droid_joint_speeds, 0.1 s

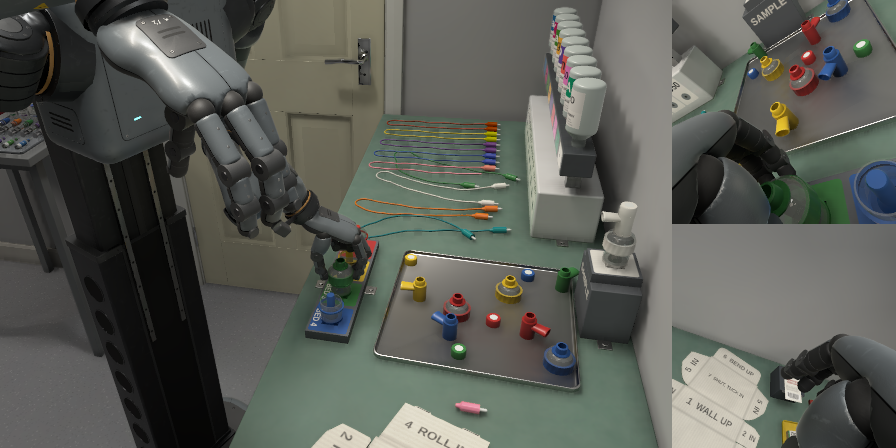R joints 60 98 -34 132 85 -77 56, 516 -254 506, 0 0 -100, 100 0 0, 96, tips 17 -13 122, 29 106 124, 6 107 125, -18 107 121. L joints -36 11 -44 121 -50 -80 82, 302 159 70, -1 0 -100, -71 -71 0, 41, tips 17 -18 123, 26 -75 125, 6 -75 125, -13 -41 64. Torso joints 828. Base. Camera 851 -529 729, -53 66 -53, 79 61 -4

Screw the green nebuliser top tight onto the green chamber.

[0.01, -0.03, 0.00, 0.01, -0.02, -0.03, 0.02, 0.00, 0.000, 0.000, 0.000, 0.000, 0.000, 0.000, 0.000, 0.000, 0.000, 0.000, 0.000, 0.000, -0.03, 0.95, -0.01, 0.43, 0.65, 0.88, -0.92, 0.73, -0.002, -0.013, -0.004, -0.001, 0.029, -0.004, 0.000, 0.021, -0.012, 0.000, 0.000, -0.013, 0.001, 0.000, 0.000, 0.00]
